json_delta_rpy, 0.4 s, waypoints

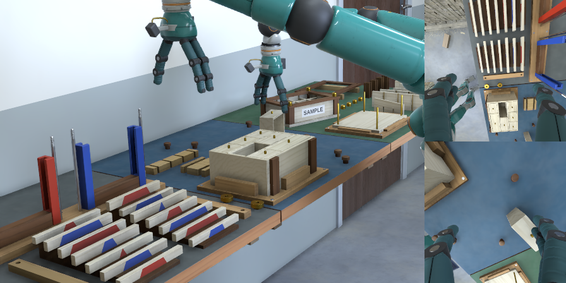R 609 -259 140, 0 1 -100, 73 -69 -1, 126, tips 0 -74 145, 12 72 146, -12 72 147. L 621 364 328, 0 0 -100, 91 -41 0, 126, tips 0 75 145, 12 -74 147, -12 -74 147. Base. Camera 24 1688 598, 36 -89 -27, -93 -36 -5

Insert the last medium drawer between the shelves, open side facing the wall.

{"right": {"position": {"x": 23.4, "y": -68.5, "z": -5.9}, "rotation": {"roll": 0.1, "pitch": 0.1, "yaw": -34.4}, "thumb": {"thumb_x": 0.0, "thumb_y": -0.4, "thumb_z": 0.1}, "index": {"index_x": 0.0, "index_y": -0.1, "index_z": 0.1}, "middle": {"middle_x": 0.0, "middle_y": -0.1, "middle_z": 0.1}}, "left": {"position": {"x": 0.0, "y": -0.1, "z": 0.0}}, "base": {"forward": 0.1, "left": -0.1, "turn_left": 0.0}}
